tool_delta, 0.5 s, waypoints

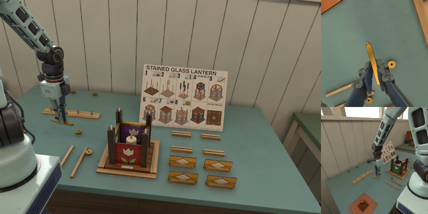R -372 555 778, -1 100 1, 24 -1 97, 11. Base. Camera 657, 4 51 86, 100 -8 0

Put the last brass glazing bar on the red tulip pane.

R345452380501499491489
